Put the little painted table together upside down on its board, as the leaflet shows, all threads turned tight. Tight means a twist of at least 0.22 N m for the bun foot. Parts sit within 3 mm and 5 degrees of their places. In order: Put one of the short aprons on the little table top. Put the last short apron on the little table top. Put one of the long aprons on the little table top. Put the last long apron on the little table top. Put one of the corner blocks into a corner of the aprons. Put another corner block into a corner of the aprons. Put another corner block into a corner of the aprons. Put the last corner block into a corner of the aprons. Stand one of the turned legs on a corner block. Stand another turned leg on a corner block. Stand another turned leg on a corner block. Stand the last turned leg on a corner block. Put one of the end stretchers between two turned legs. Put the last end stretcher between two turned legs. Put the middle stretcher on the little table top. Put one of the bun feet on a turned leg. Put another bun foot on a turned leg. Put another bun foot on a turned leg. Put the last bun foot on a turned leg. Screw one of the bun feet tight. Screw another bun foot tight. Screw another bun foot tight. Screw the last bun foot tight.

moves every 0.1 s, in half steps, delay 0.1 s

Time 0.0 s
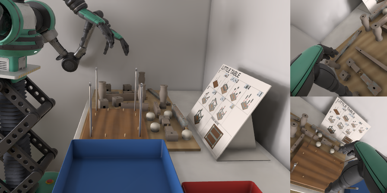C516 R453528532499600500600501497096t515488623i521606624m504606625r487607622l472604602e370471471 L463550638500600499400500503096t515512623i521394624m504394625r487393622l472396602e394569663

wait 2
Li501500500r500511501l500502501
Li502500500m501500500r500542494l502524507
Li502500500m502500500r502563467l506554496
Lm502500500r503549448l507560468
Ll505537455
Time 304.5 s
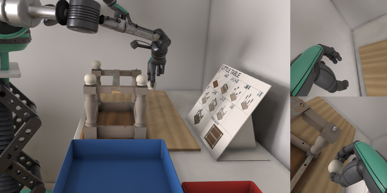C516 R510565547500600500489500599032t517523624i522571626m504569625r491540566l479539560e454501470 L469517666500600500410500457053t515488625i524420626m506419626r490460566l478461560e369503656

R472406522e495454489
R458412533e492460488
R446422540e493464490
R441436545e495468494
R446470540501498502500e497484499
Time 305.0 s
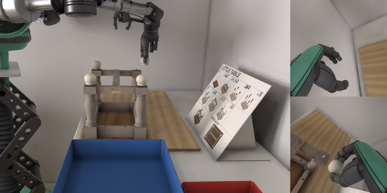C516 R500542555500600499489501599032t517523624i522571626m504569625r491540566l479539560e453490467 L469517666500600500410500457053t515488625i524420626m506419626r490460566l478461560e369502656

R456500534e500496500
R473526519
R492538506
R499526498
hold
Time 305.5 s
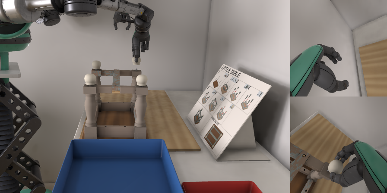C516 R492545560499600499488501599032t517523624i522571626m504569625r491540566l479539560e453489467 L469517666500600500410500457053t515488625i524420626m506419626r490460566l478461560e369503656

R500500500
hold
R500500500
R501506497
R503512497501500502500
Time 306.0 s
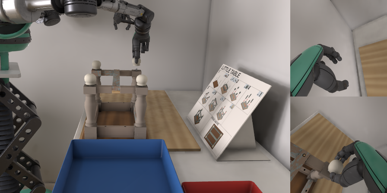C516 R492546560499600500488500599032t517523624i522571626m504569625r491540566l479539560e453490467 L469517666500600500410500457053t515488625i524420626m506419626r490460566l478461560e369503656

R501512497
R500510500
R500510500
R500510500
R500510500
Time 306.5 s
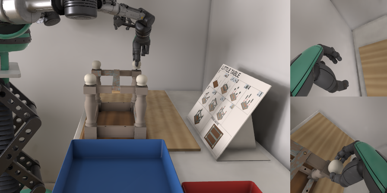C516 R493549560499600500488500599032t517523624i522571626m504569625r491540566l479539560e453491467 L469517666500600500410500457053t515488625i524420626m506419626r490460566l478461560e369503656

R500510500
hold
hold
R500502500501534502500e491480480
R500502500501568502500
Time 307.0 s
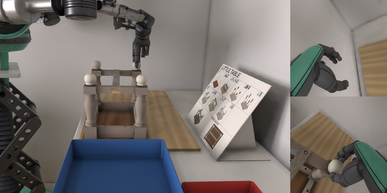C516 R493550560498600500491500600032t517523624i522571627m504569625r491540566l479539560e453492467 L469517666500600500410500457053t515488625i524420626m506419626r490460566l478461560e369503656

R498500501503580501500t498503500m500499500
R498500501503576501500t497504500m500498501
R498500501503574501500t498507500
R498502501501576502500t500511499m501495500e496480502
R500500500501580502500t501514498m501494499
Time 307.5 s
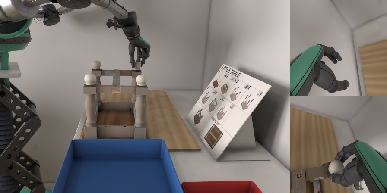C516 R493551560499600501557500582033t513522625i522570626m504570626r491540566l479539560e450482462 L469517666500600500410500457053t515488625i524420626m506419626r490460566l478461560e369503656

R500500500501582502500t503516497m501493498
R500500500501584502500e511482543
R500502500501586502500
R500502500500586500500
R499502498500584500500e512488569
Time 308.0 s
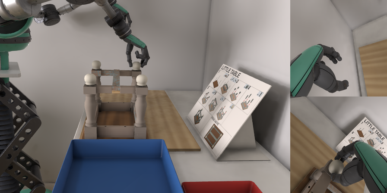C516 R493551560500600503598500520032t514523625i522570626m504570626r491540566l479539560e452479470 L469517666500600500410500457053t515488625i524420626m506419626r490460566l478461560e369503656

R499500498501562502500
R499500498499530503500
hold
hold
R497500499500500500500t500502499m499498499 Lt500499500m500501500
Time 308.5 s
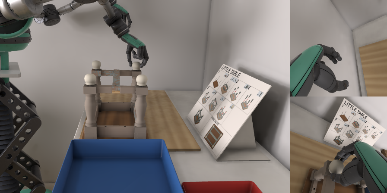C516 R493550560501600502599500484032t514523625i522570626m505570626r491540566l479539560e453477481 L469517666500600500410500457053t515488625i524420626m506419626r490460566l478461560e369503656

R498500501502500499500t500501499i500496499m500499499
Rt500501500i500501500m501500500
Rt500501500m501501500
R497496499498500501500t500499500i500502500m500502500 L497500495
R499486498t500498500i500502500m500502500 L495504476500492500500
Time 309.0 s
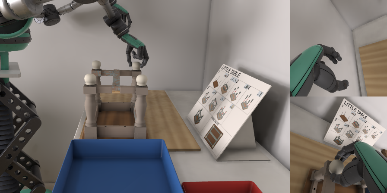C516 R493551560501600503599499484036t514521625i522572627m505572626r491540566l479539560e453477481 L469517666500600500410500457052t515487625i524420626m506420626r490460566l478461560e369503656

R499472498500498500500t500497500i499503500m499503500 L492510453500484500500
R499452494500494500500t500493499i500507499m500507499 L487516424500476500500
R500440485500484500500t501492499i501508499m501508499e487478466 L482520403500470500500
R504458465500458500500m502505499e479490426 L482520394500468500500
R505484445500434500500t501498500i501502500e472514392 L481520392499468503500
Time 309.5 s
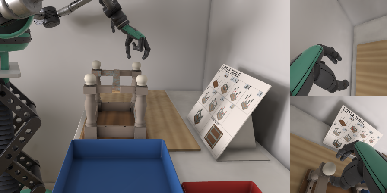C516 R493540558501600502600500493052t515513624i523580626m505580626r491540566l479539560e452474477 L466521648501600500419501441052t515487625i524420626m506420626r490460566l478461560e369506655

R507498433500422500500i501500500 L483520391499468503500
R506498431499420498500 L485518390501468502500
R505502434499420498500 L484522393501466502500e549490468
R506500436499420498500 L482522394498466501500e549464468
R507498435499422498500 L482520398498468501500e548454467
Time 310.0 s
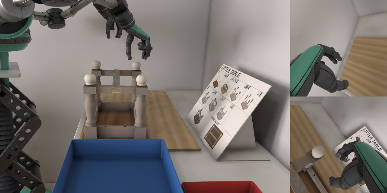C516 R494540541499600502580500560054t515512624i524581626m506581625r491540566l479539560e442482449 L461526620500600501441501419052t515487625i524420626m506420626r490460566l478461560e379507649

R508498437499424498500 L484520397498470501500e551444459
R507502435497422499500 L483520396498468501500e552428450
R507502435497420499500 L483520396499468503500e551422439
R506500436497418499500 L483520396499468503500e551432428
R505500434497418499500 L483520396498466501500e550444417
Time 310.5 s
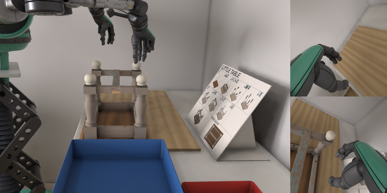C516 R496540524498600500521500598054t515512624i524581626m506581625r491540566l479539560e435489439 L455532592500600501466500406052t515487625i524420626m506420626r490460566l478461560e392491637

R505502434497418499500 L483520396498466501500e546456408
R504500437497418499500 L482518394498468501500e540464405
R504500437497418499500 L482520394498468501500e534478403
R504500437498418501500 L482522398498468501500e528488403
R504500437496418502500 L486524423500476500500
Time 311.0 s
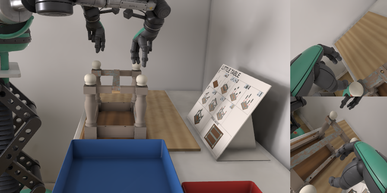C516 R497540506500600500449500586053t515512624i524581626m506581625r491540566l479539560e440489445 L450538565500600500497500400052t515487625i524420626m506420626r490460566l478461560e403480612

R504500437496418500500 L491526451500486500500
R504502437495418498500 L494518478498494501500
R505502438496420500500 L497506495
R502508453496438500500
R501514469496458500500e509498514
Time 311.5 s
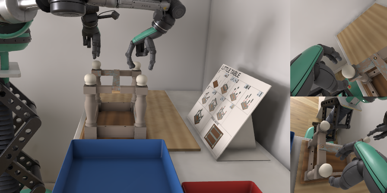C516 R499540490501600501405500532053t515512624i524581626m506581625r491540566l479539560e447489454 L449542555500600500506500400052t515487625i524420626m506420626r490460566l478461560e407482601

R501512482496478500500e506496508
Re504498505
hold
hold
hold
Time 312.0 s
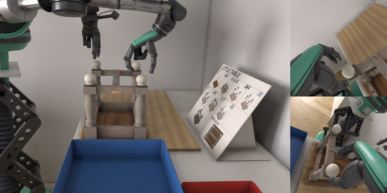C516 R499542487501600499402501519053t515512624i524581626m506581625r491540566l479539560e448489456 L449542555500600500506500400052t515487625i524420626m506420626r490460566l478461560e407482601

hold
R501510502t500501500 L500510500m500501500
R503520503501502502500t500509499i500496499m500496499r500500499l500500499 L503522501499498498500t500493499i500504500m500505499r500500499l500500499
R503528503t500502500i500498500m500498500r499500500 L503532503t500498500i500502500m500503500r499500500l501500500
R503532501502502499500t500506500i500497500m500497500 L503536503t500494499i500503499m500504499r499500500
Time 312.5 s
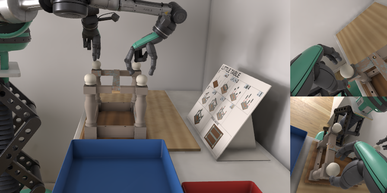C516 R499545487500600499402500520047t515517624i524579625m506579625r490540566l479539560e448490457 L449545555500600499507499400046t515484624i524421626m506423625r490460566l478461559e407483601

R500528500t501515498i499492499m500492499r500500498l500500498 L501532502t500501500i500501500m500499500r500500501e506530499
R499520498t500502500i500498500m500499500r501500500l501500500e501500502 L500522500m500499500e505528502
R500510500t499494500i500501500r500500501l500500501e502498504 L500512500e503516501
Rt499492501l500500501 Le502508499
R498500501i500502500
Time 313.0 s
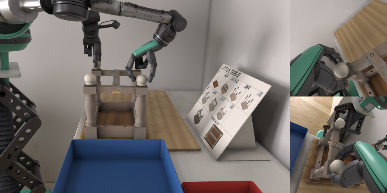C516 R500550487501600500402501520043t515519624i523576625m506577625r490540566l479539559e449491457 L449551556500600500507500400045t515484624i524423626m506423625r490460566l479461560e408489601

Rt500499500
Rt500504500i500498500m500498500 Lt500497500i500503500m500503500
Rt500506500i500492500m500492500 Lt500492500i500505500m500505500
R500500500500502500500i500490500m500491500 L498498501500502500500t500495500i500506500m500505500
R498500501500506500500t500505500i500496500m500496500 L498498501500506500500t500496500i500506500m500505500
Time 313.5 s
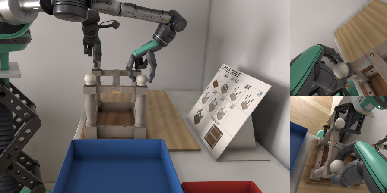C516 R499550487501600500402501520037t515520625i524572625m506573625r490540566l478539560e449492457 L449551555500600499507499400038t515480624i524427626m506427625r490460566l479461560e408489601

R500498500500512500500t500504500m500502500 L500500500502510499500t500501500i500505500m500505500
R500498500500524500500t500503499i500499499m500498499 L501500502502522499500t500495499i500502499m500501499r500500499
R498500501500540500500t501508498i500496499m500494498r500501498l501500498 L501500502500538500500t501489498i499504499m500502499r500500497l500500498e496504524
R496500502500564500500t501509498i499494499m500492498r500500497 L501498502500564500500t501484497i499506498m500504498l500500497e492508541
R497498503502586499500m500494499r500500497l501500497 L501498502500584500500r500500497e486508560
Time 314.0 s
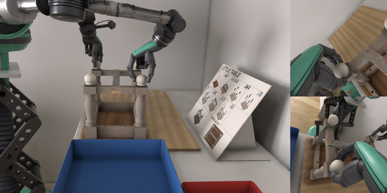C516 R499551487500600499410501543033t515523624i524569625m506572625r490540565l479539558e447492454 L449552556500600500484500401033t516479624i524430625m506430625r490460565l479461558e407489604

R499498503502598499500t501509498m500493498r500500497 L502498504499594498500t500485497i499507499m500506499r500500497l501499497e478486567
R499498503502602499500t501511498i499495499r500500497l501500497 L502498504499598498500r500500497
R500498504504602498500t501512498i499494499m500492498r500500497e433514425 L502498504501598497500t499485497r500500497l501499498
R502498504504594498500r500500497l500500498 L502498504502590499500m500505498r500500497l500500498
R502498504504560498500r500501497l500500498 L502498504500558500500
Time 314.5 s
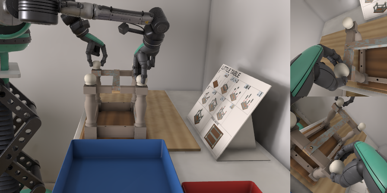C516 R499551488500600499476501597032t515523624i524569625m507571625r490540561l479539555e433495437 L450552556500600500415500448032t516478625i523430626m506431625r490460560l479460554e401486621

R502498504502522499500t500511498m499493498l500501498 Lr500499497l500500498
Rt501510498i499495499m499494498r500501498l500501498 L503498503500504500500
Rt501509498i500496499r500501498
Rt500511498l500501499 L502498504i500507498r500499499l500499499
Rt500509498m500495498 Lt499489498i500505499m500504499
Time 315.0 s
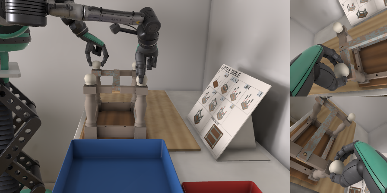C516 R499551488500600500494500600032t516522624i524568625m506571625r490541557l479540552e427496432 L450552556500600500407500464032t516478625i523430626m506431625r490459557l479460552e398486627

R501498502500496500500t500503500i499499500m500499500r500500501 L502498504499496498500t499496500i500502500m500501500
R500498500500486500500t500499500i499501500m500501500l500499501 L502498504499484498500t500501500i499499500m500499500r500501500l500501501
R501500497498446501500t500499500i500502500m500502500 L500500504498448501500t500501500i499498500m500499500
R501500497498408501500t499498500i500502500m500502500 L498500501499410503500t500501500i499498500m500498500
R503502497498388501500t499498500i500502500m500502500e576478579 L501500497501392502500t500501500i500497500m500497500
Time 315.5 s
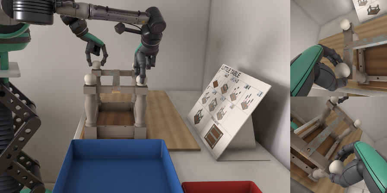C516 R499550488500600500468500595036t516520625i524570625m506573625r490541558l478540552e431495435 L449551556500600499419500441037t516481625i523429626m506430625r491460557l478460552e400486624

R503502497498384501500t500496500i500503500m500503500 L501500497501388502500t501503500i500496500m500496500
R503498497498382501500t500498500i500504500r500499501l501500501 L497500497500386500500t501503499e526522422
R500498500498390501500i500503500r500499502l501500502 L495500498500394500500m500498500e516488429
R498498501498430501500t499500500r500498503l500500503 L497498497500434500500t499499500i500499500r500500503l501501502
Rr500498503l500500503 L499496498500476500500m500499500r500501504l501502503
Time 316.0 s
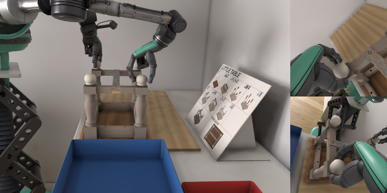C516 R500550488500600501403500525043t516517625i524575625m506576625r491540559l479540554e448492455 L449551556501600500503500400044t517484624i523424626m506425625r491460557l478460552e408491604

R497500499498494501500r500500502l500500503 Lt499498500r500500506l501501505
R499500498r500500502l500500503
Rr500500502 L500500500r500500503l500500502
R500500500r500500502l500500502 Lr500500502l500500502
Lr499500502
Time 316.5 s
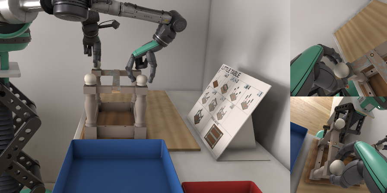C516 R499551487500600500402500520043t515517625i524575625m506576625r491539564l478540558e449492457 L449551556501600500507500400043t516482624i523424626m506425625r491460564l479462558e408491601

Rr500501501 L498500501
Rr500501501l501499501 L498502501r500500501
Rr499501502
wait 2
R500498500500502500500t500506500i500495500m500495500 Lt499495500i500506500m500505500
L500498500500502500500
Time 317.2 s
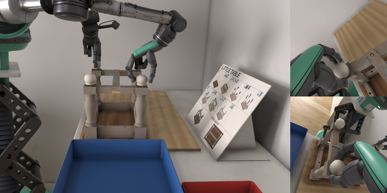C516 R499550487500600500402500520043t515518625i524575625m506576625r490540566l479539560e449492457 L449552556501600500507500400042t516482624i523424626m506425625r490460566l479461559e408491602

R500500500500506500500t500505500i500495500m500495500 L500498500500506500500i500506500m500505500
R498500501500510500500t500501500i500499500m500499500 L499500503500510500500t500499500i500502500m501500500
R498500501500524500500t500506499i500498500m500497499r500500499l500500499 L499500503500522500500t500494499i500504499m500502499
R498500501500540500500t501511497i499496499m500494498r500500497l500500497 L500500500500538500500t501488497i500506498m500504498r500500497l500499498
R498498501500564500500t501515496i499494498m500493497l501500497 L501498502500562500500t501484497i500507498m499506498l501500497e491492537
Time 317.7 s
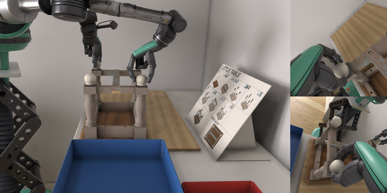C516 R499551487500600500406500533034t515522625i524570625m506572626r490540565l479539559e448492456 L449552556500600500494500400034t515479624i523430626m506430625r490460565l479461559e408490603

R496498502502588499500t501509498i499497499m500495498r500500497 L499498503502584499500t501486497r500500497l501499497e485498558
R497498503502598499500i500496499r500500497l501501497 L500498504501594497500t500485497i499508499m500505499r500500497l501499497
R497496503502600499500t501510498m500494498 L502498504499598498500r500500497
R498496505502600499500t501511498i499495499m500493498r500500497l500500498 L502498504500598500500r500500497l500500498
R500496504502594499500t501512497r500501497l500500498 L502498504502590499500i499507498r500500497l500500498
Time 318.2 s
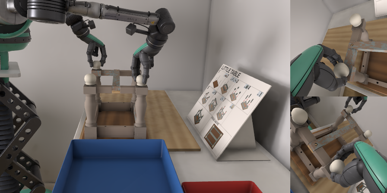C516 R499551488500600499459501591032t515524624i524569625m506572625r490540561l479540555e437494440 L449552556500600500425500434032t516478624i524431626m506431625r491460560l479460554e403488617

R500496504504560498500l500500498 L502498504499558498500
Rt500508499i500497500m500495499r500501497l500501498 Lr499499498l500499498
R502496504500504500500r500501498l500501498 L502498504
hold
Rt501511498i499497499r500501499l500501499 Lr500498499l500499499
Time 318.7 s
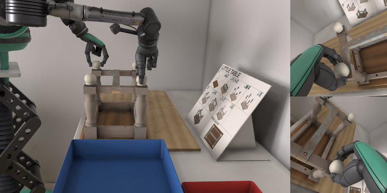C516 R499551488500600500494500600033t515522624i524569625m507571625r490541557l478541552e427497432 L449552556500600500407500464032t516478624i524430625m506431625r490459557l479459552e398487627

Rt500509498m500496499 L502498504500498500500t499489498i499506499m500504499r500499499
R501498502500496500500t500503500i500499500m500499500 L500498504500496500500t500496500i500502500m500501500r500501500
R500498500499484498500t500499500i500501500m500501500r500499501l500499501 L500498504500484500500t500501500i500499500m500499500r500501501l500501501
R500498500499446498500t500499500i500501500m500501500 L500498504500448500500t500501500i500499500m500499500
R499500498498408501500t499498500i500502500m500502500e568480561 L499500503498410501500t500502500i500498500m500498500
R503502497498388501500t499498500i500503500m500502500 L499500498499392503500i500498500m500497500e539514414
